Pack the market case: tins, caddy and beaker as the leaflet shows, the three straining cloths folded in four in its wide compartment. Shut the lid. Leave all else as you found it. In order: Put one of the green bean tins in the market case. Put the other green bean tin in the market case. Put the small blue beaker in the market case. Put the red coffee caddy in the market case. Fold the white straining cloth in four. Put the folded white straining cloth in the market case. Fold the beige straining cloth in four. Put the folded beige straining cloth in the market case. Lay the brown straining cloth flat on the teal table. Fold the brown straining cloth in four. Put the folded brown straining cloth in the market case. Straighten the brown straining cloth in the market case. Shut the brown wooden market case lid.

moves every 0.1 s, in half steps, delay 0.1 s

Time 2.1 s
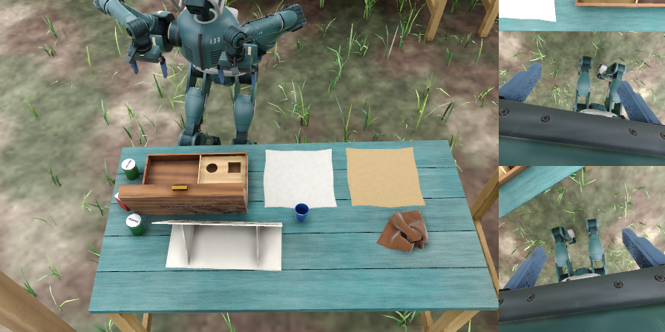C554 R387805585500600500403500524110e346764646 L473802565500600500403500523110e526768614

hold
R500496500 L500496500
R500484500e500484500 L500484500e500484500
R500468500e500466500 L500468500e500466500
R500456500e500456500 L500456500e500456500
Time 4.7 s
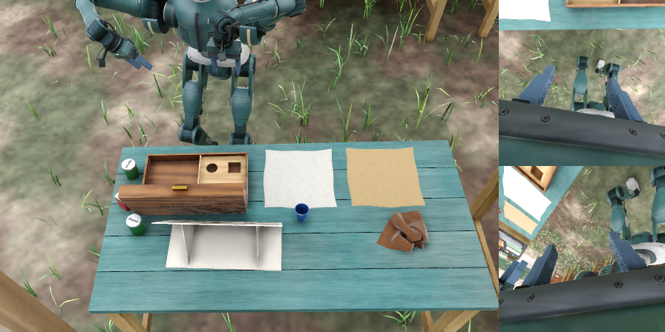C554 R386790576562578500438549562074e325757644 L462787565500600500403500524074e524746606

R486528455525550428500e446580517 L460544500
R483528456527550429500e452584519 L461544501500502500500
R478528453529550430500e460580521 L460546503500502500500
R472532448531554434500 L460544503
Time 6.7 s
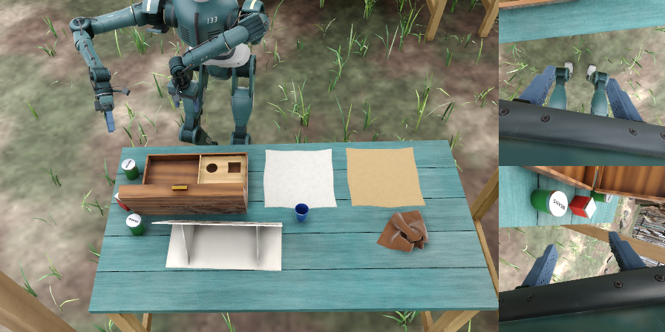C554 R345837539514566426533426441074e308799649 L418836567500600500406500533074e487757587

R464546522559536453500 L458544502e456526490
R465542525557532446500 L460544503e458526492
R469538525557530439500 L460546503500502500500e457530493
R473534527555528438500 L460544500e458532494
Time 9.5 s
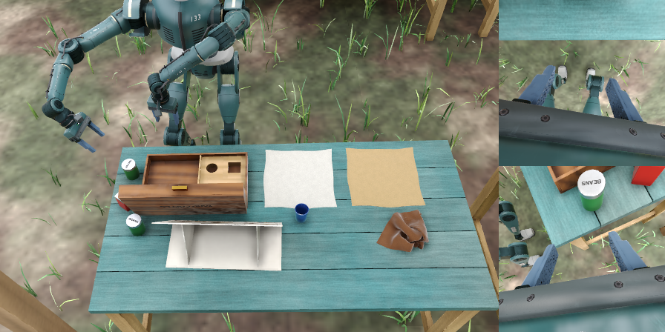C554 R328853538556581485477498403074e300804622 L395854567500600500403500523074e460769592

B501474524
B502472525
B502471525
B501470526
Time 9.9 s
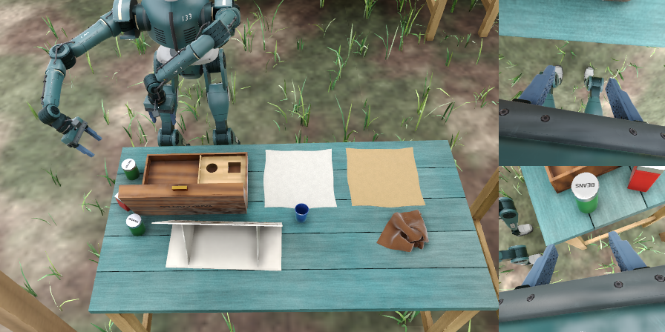C554 R327853532557581489484498401074e293804614 L392854566500600500401500515074e455769595

B501469527
B502468528
B502467529
B502466530
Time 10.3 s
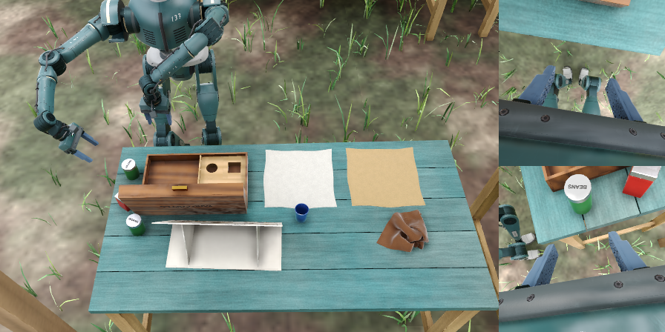C554 R326853525558581494492498400074e285804604 L388854564500600500400500507074e448769599

B502466531
B502465532
B502464532
B502463532
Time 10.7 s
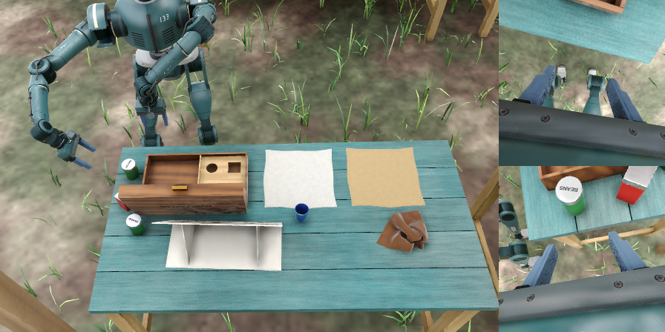C554 R326853518558581499502498400074e278804593 L384854563500600500400500497074e440769603

B502462533
B502462534
B502461534
B502461535
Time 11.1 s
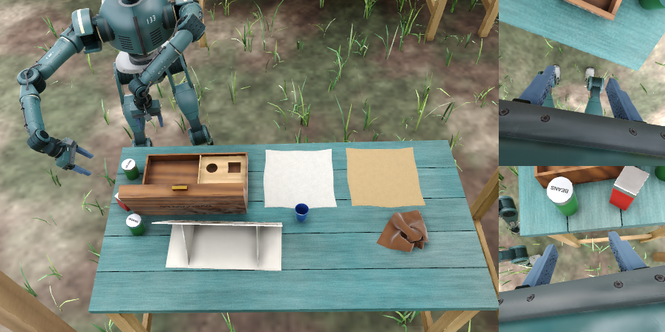C554 R326853510558581505512498401074e271804579 L379854560500600500401500487074e431769606

B502460535
B502460535
B503460536
B503460536
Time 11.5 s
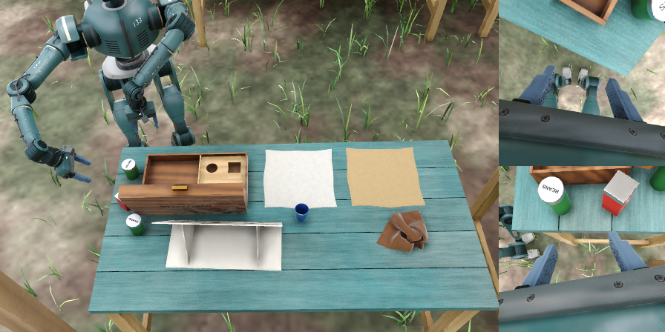C554 R327853501557581511523498403074e265804565 L374854557500600500403500477074e422769608

B502459536
B502459536
B502459537
B503459537
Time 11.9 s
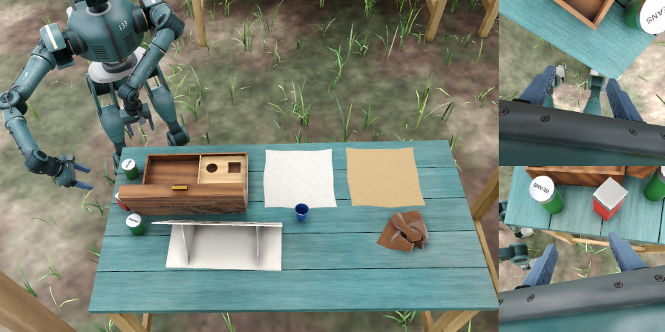C554 R330853493555581518533498406074e261804549 L370854554500600500406500466074e412769609

B503459536
B502459536
B502459536
B502459536
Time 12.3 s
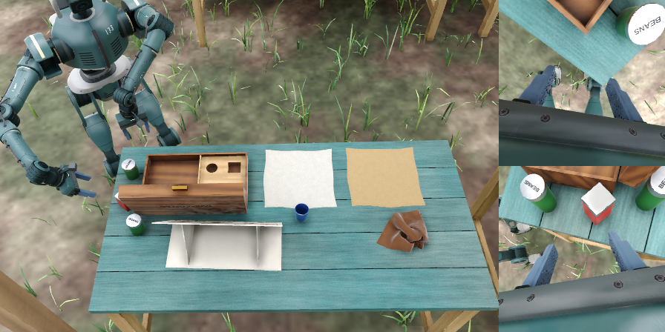C554 R333853485553581524544498410074e258804533 L367854549500600500410500456074e401769609

B503460536
B503460535
B502460535
B502461535
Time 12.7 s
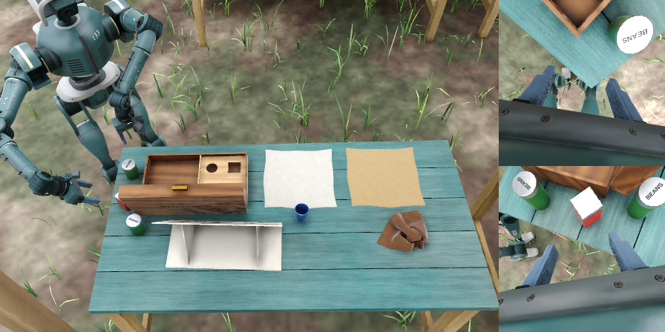C554 R338853476550581530554498416074e257804512 L363854544500600500416500445074e389769608

B502462534
B502462533
B502462533
B502463533
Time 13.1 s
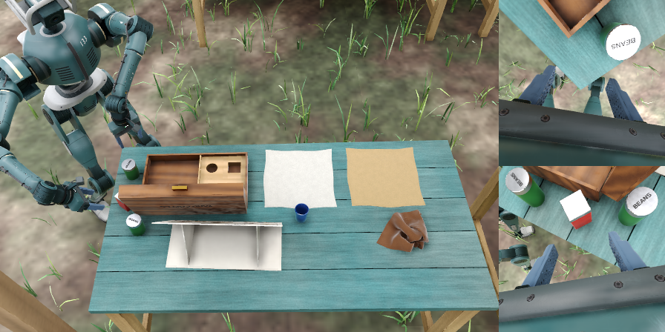C554 R342853470547581534562498421074e258804501 L361854540500600500422500438074e382769607

B502464532
B502465531
B502466531
B502466530
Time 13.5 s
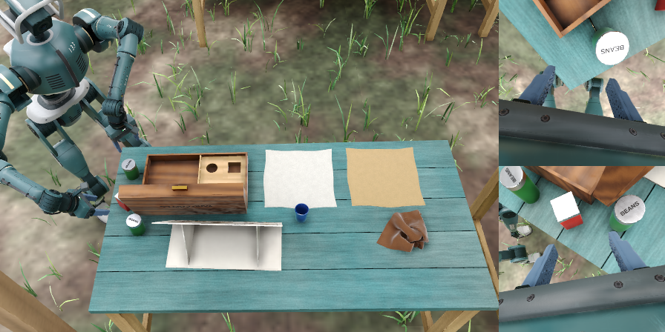C554 R347853464543581539569498428074e261804487 L359854536500600500428500431074e373769604

B502467529
B501468528
B501469527
B501470526
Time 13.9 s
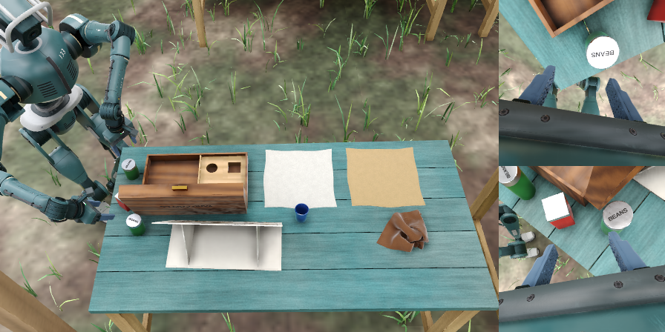C554 R351853459540581542575498434074e264804474 L357854532500600500434500425074e366769601

B502472526
B502473525
B501474523
B501475522
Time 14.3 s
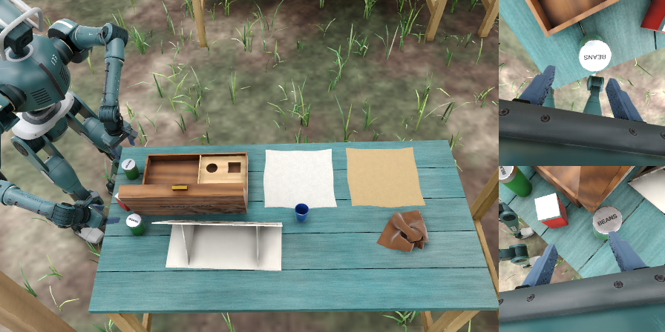C554 R356853455536581545580498440074e268804463 L357854528500600500440500420074e359769597

B501476521
B501477520
B501479519
B501480518
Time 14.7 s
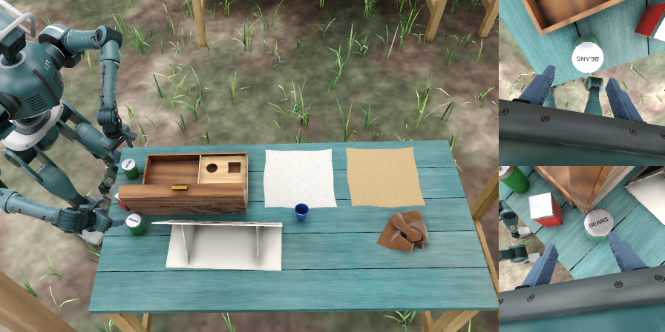C554 R360853452533581548584498445074e272804454 L356854525500600500446500416074e354769594

B501481516
B501483515
B500485514
B500486513
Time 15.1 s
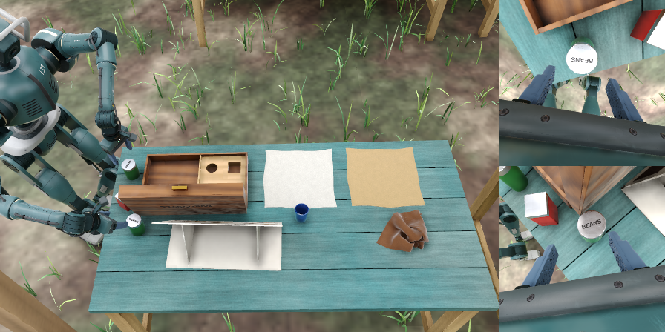C554 R364853450531581549586498449074e275804447 L356854522500600500450500414074e351769591

B500487511
B501489509
B501490508
B500492508
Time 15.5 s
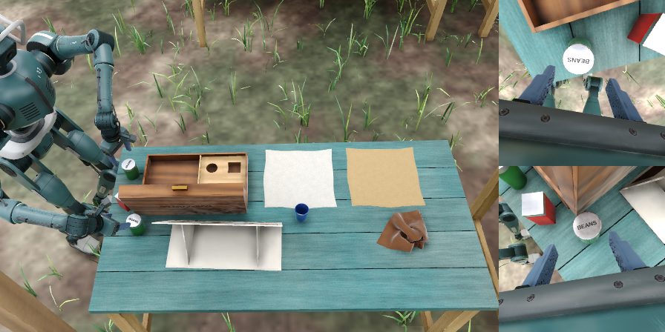C554 R366853448529581550588498452074e278804443 L355854521500600500453500412074e348769589

B500493506
B500495504
B500496503
hold
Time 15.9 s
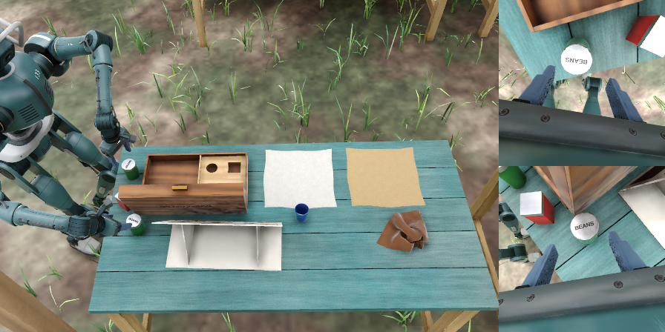C554 R367853448529581551588498453074e279804440 L355854520500600500454500411074e347769588

hold
hold
R516536520508496498500 L508536505500502500500
R530572539514492497500 L516568513
R533580545513494499500 L514576512499502502500
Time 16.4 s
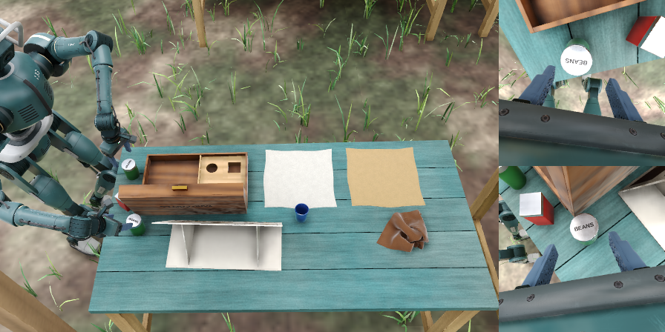C554 R368855449529580553589498455074e281806441 L356857520501600500454500411074e347770588

R524566540 L508566505500502500500e517548499
R518556535 L501558503
R515552531500500500500 L500552500
R511532519 L500532500
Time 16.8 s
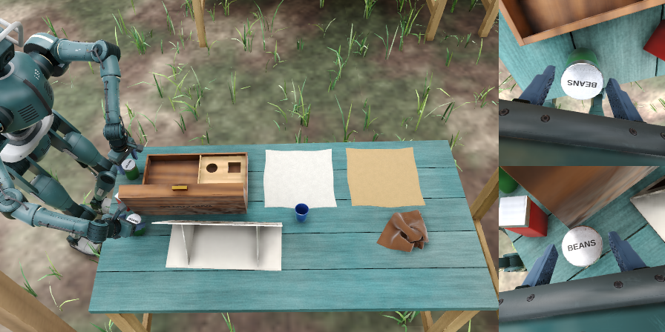C554 R374872459527577558590500457074e289816448 L358873522500600500453500412074e351782587

R503510507
hold
hold
R500500500500500500476 L500500500500500500476
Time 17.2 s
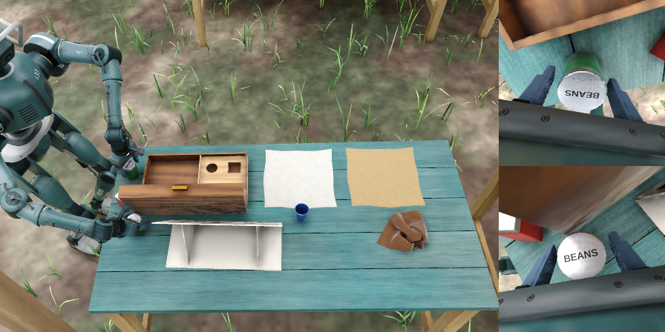C554 R375875461527577558590500457074e289817448 L358876522500600500453500412074e351783586

hold
hold
hold
hold
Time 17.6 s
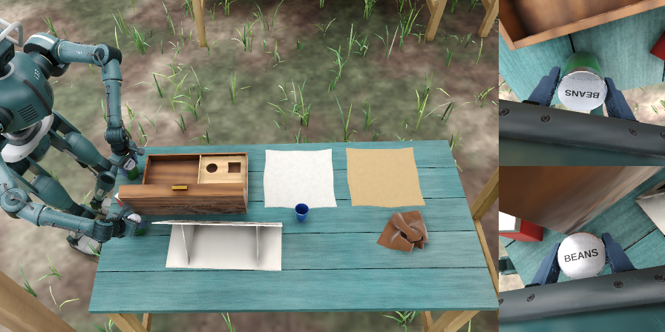C554 R375875461527577558590500457057e289817448 L358876522500600500453500412056e351783586

hold
R500500500500500500492 L500500500500500500492
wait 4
R489462476 L501458498
R477424451e476462475 L503416499
R471406443e477450473 L504398505
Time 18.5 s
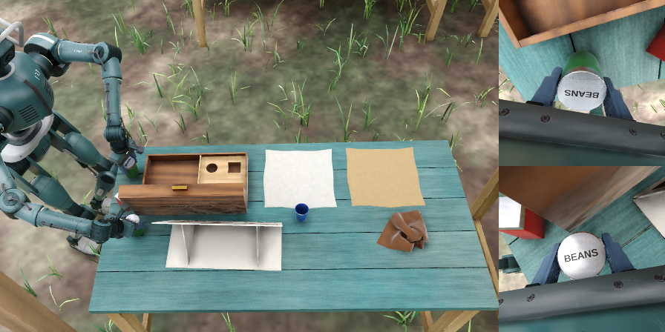C554 R374869457527577558590500457056e288816447 L358870522500600500453500412056e351781587

R468410450 L506406513501504503500
R456412472500498500500 L511426519501518503500e498464532
R442416498500496500500 L514448523500532500500e501476532
R430428526501496498500 L514464526500540500500e505488532
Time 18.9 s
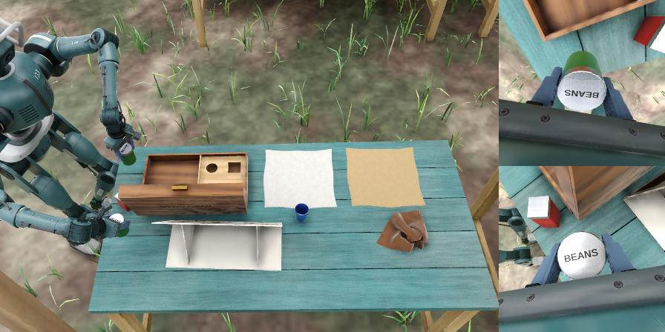C554 R363848449527577558591500458056e276804439 L360851525500600500442500419056e350770596

R428442548500496500500 L518472531500546500500e507494533
R428448563500494500500 L521478533500548500500
R432454571502494501500 L520482535500548500500
R460470584502494501500 L520486535500546500500
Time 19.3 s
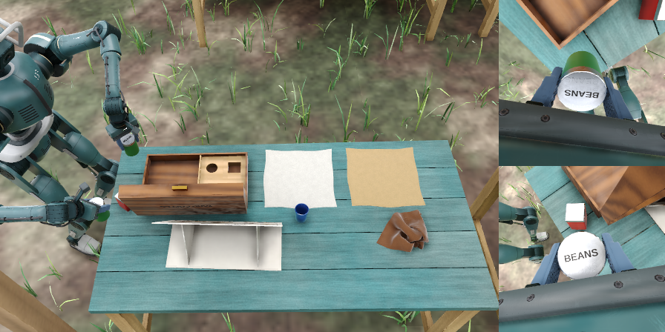C554 R348836462525577559592499461056e259801433 L364845532500600500417500444056e352770604

R492486597e500492500 L522488536502546501500e507504522
R519502603500496500500e532494506 L524492537502548501500
R534512601e552500512 L523494539500548500500
R539516602503496499500e560502518 L522496536500548500500
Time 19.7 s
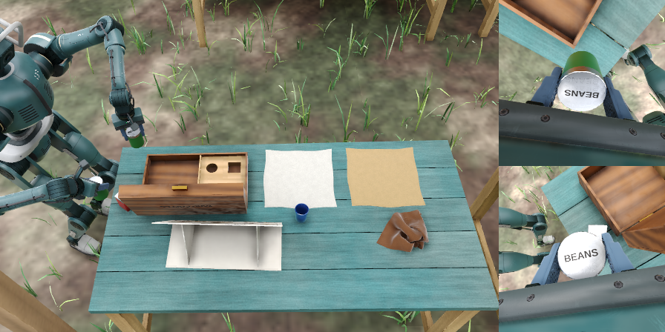C554 R350836483523577559593500464056e264800434 L369843540500600500403500477056e353770612

R540516600e567502522 L522496536500546500500
R541516598500498500500e569504526 L520496535500546500500
R541516598500498500500e573504531 L520498535500548500500
R541516598e572502535 L522500536500548500500
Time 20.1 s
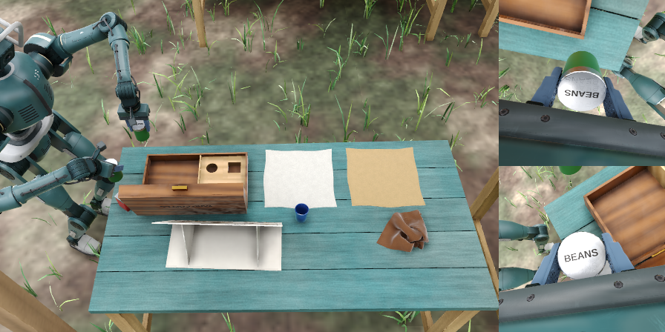C554 R358839502522577560594500466056e275800438 L373843547500600500400500508056e354772617

R538514592501498498500e569502538 L520502535500544500500
R523508556e543502526 L512500522500528500500
R508502517e513500509
R499498497500500500500
